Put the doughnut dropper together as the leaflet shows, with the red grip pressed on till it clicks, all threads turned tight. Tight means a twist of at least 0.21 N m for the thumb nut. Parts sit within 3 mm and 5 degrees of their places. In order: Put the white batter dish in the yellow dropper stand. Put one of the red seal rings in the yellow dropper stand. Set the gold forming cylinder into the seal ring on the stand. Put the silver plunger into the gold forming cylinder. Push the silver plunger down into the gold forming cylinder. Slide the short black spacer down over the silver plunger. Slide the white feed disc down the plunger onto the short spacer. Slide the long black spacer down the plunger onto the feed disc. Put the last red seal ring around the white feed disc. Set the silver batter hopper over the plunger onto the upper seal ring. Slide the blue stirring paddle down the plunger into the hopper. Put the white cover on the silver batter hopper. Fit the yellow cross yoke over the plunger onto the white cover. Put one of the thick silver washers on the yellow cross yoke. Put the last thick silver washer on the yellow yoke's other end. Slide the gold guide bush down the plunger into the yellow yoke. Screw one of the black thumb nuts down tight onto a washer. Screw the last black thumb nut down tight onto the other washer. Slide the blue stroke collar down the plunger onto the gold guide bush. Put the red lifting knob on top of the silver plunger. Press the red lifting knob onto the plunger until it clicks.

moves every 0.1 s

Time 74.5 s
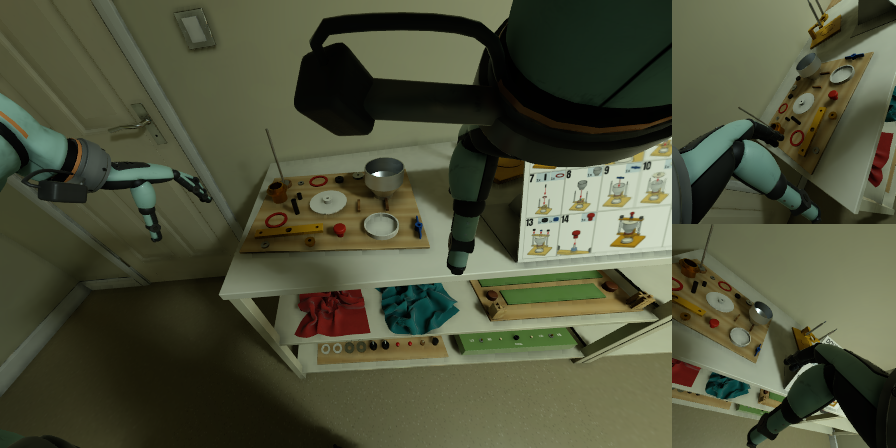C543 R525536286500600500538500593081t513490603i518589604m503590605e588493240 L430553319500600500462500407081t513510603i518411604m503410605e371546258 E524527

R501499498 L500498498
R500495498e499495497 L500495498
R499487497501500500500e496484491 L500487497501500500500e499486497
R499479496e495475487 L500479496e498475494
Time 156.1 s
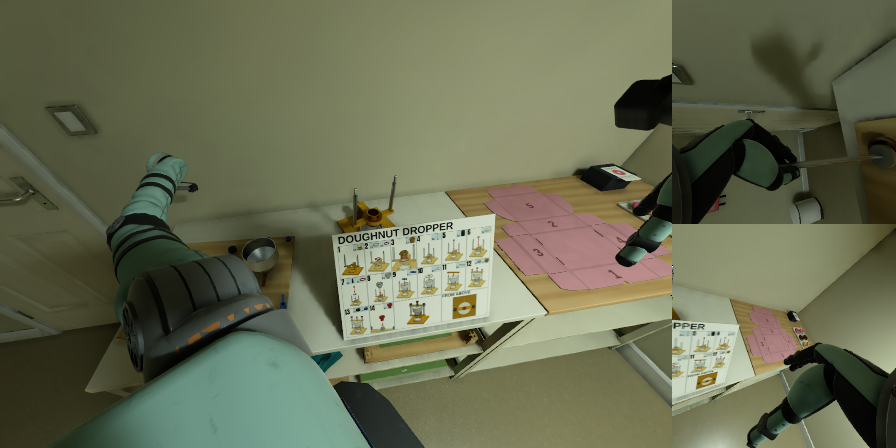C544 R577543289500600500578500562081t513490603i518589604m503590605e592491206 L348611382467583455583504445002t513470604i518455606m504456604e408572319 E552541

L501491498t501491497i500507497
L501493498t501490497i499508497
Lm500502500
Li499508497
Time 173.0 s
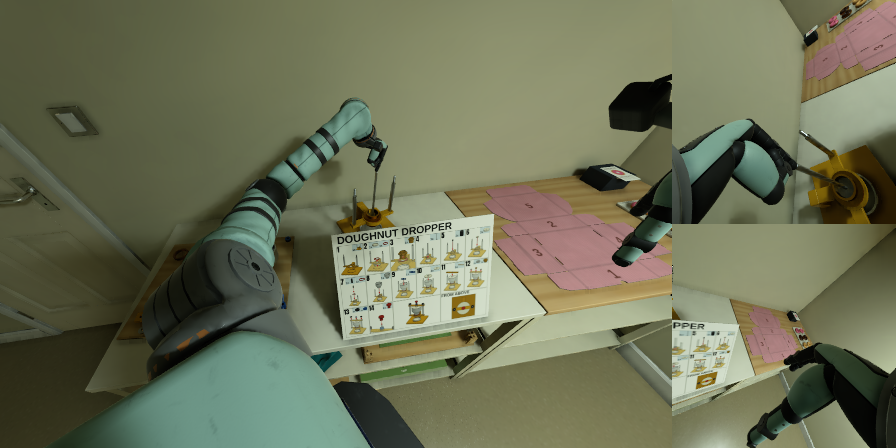C544 R577543289500600500578500562081t513490603i518589604m503590605e591491207 L529591407500600500432500427000t518463568i515462604m506463562e458574349 E552541

L500514500i499497501
L500513499
L500513499i499495502
L499511499
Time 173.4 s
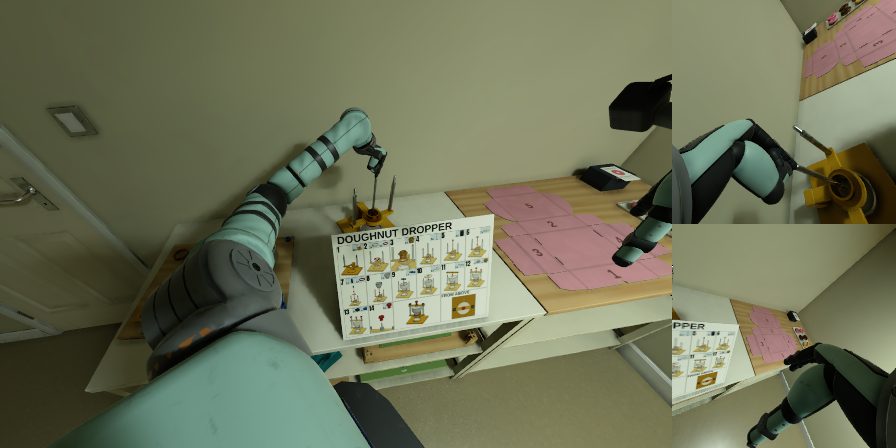C544 R576543289500600500578500562081t513490603i518589604m503590605e591491207 L529596407500600501432501427000t517463568i515462604m506463562e458577348 E552541

L499509499i499495502
L500510499
Li499494502
hold
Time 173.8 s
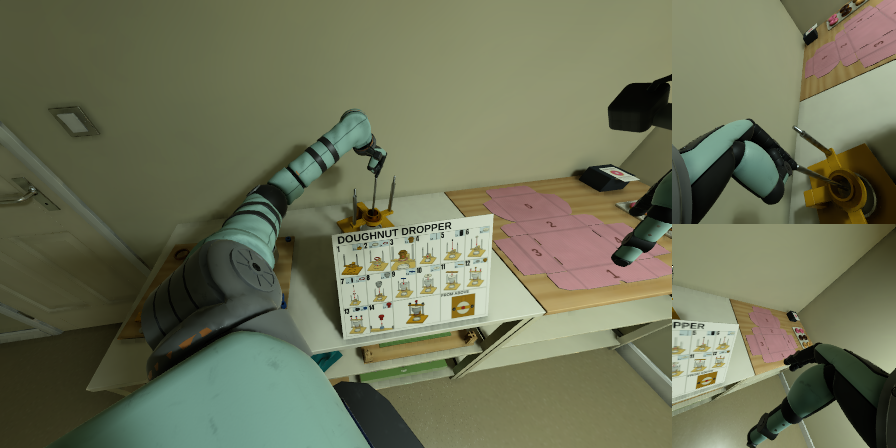C544 R577543290500600500578500562081t513490603i518589604m503590605e591491208 L529596408501600501432501427000t517463568i515463603m506463562e459577349 E552541

L499510500
Li499492502
L499505500i498491503
L499496500
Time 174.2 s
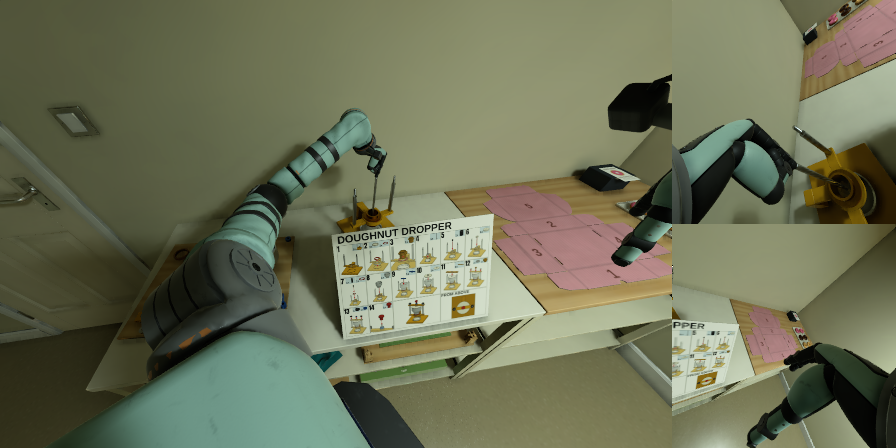C544 R577543290500600500578500562081t513490603i518589604m503590605e591491208 L529595408500600500432500427000t517463568i514458605m506463562e459576349 E552541

L499489500i499492502
L499484499i500499500
L499485497i501503499
L500488496i500503499
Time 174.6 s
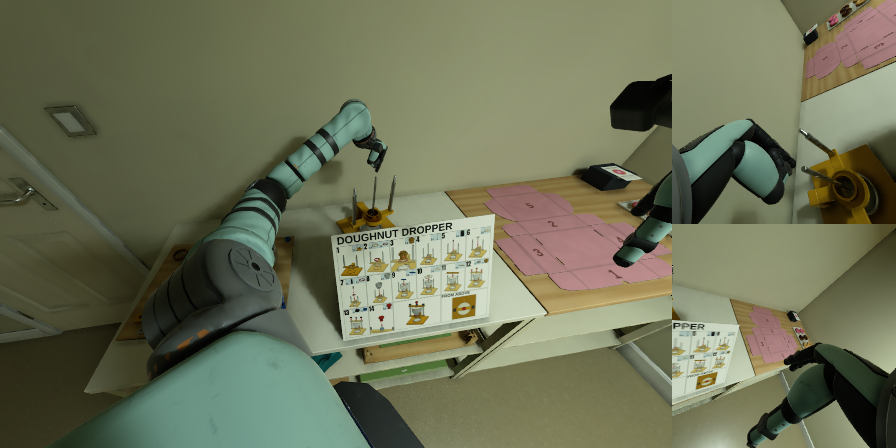C544 R576543289500600500578500562081t513490603i518589604m503590605e590491206 L528591407500600500432500427000t517463568i515460605m506463562e458574348 E552541

hold
L500497498i500499500
hold
hold
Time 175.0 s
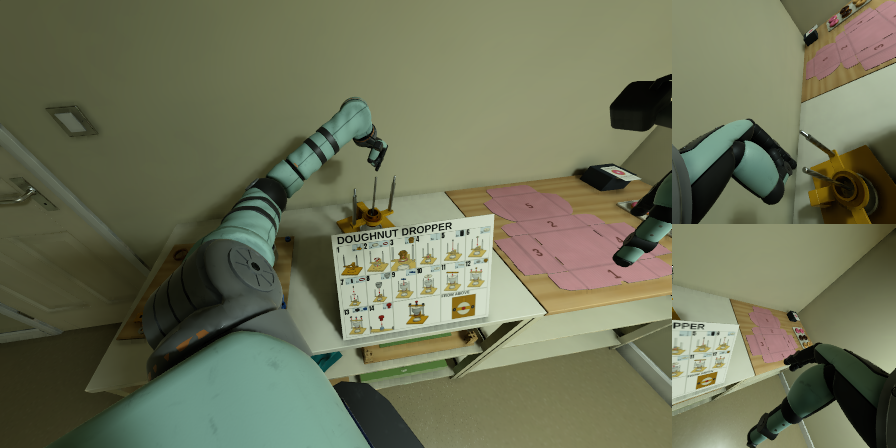C544 R576543289500600500578500562081t513490603i518589604m503590605e591491207 L529590407500600500432500427000t517463568i515461604m506463562e459574349 E552541

Li500499500
L499497498t500500502i499497501m500500501
Lt499502515i499484504m499500510
Lt498516532i498467504m498491528
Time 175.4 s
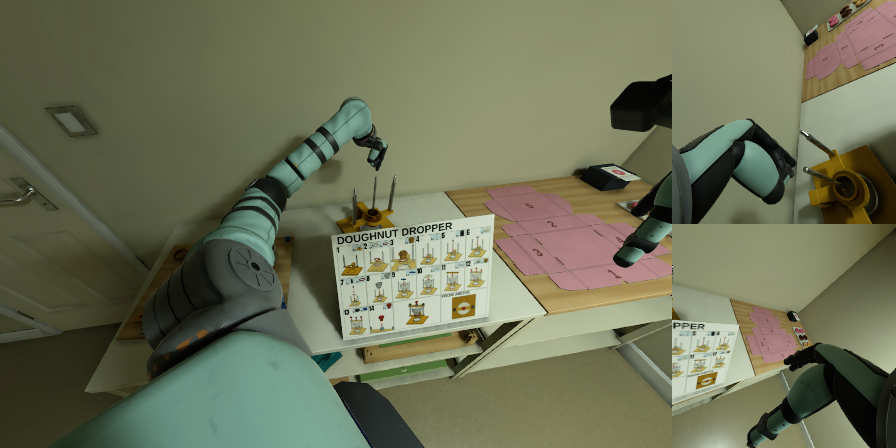C544 R576543289500600500578500562081t513490603i518589604m503590605e591491207 L528590407500600500432500427000t517463576i514453607m505464568e458573349 E552541

Lt496536534i501458500m498465539
Lt496544521i504464496m499454532
Lm500458515
Lt499517499m500475503
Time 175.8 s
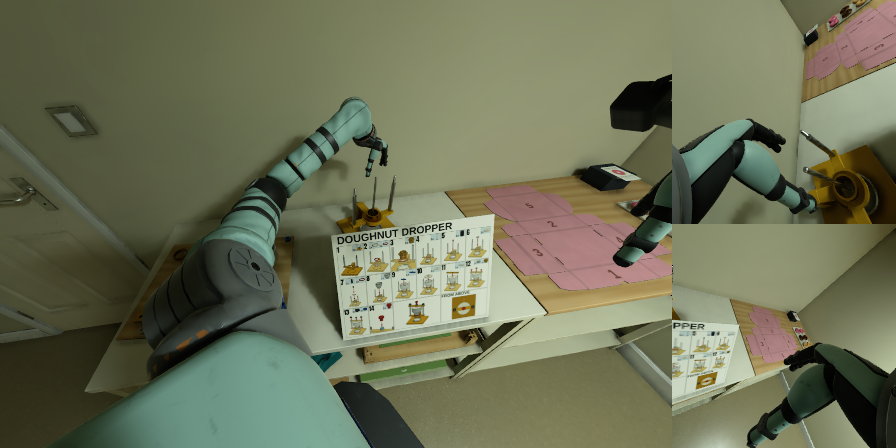C544 R576543289500600500578500562081t513490603i518589604m503590605e591491207 L528590407500600500432500427076t513506604i517416606m504418606e458573349 E552541

Lt500507498m500488499
hold
hold
L488501495t500496501i501500500m500502500
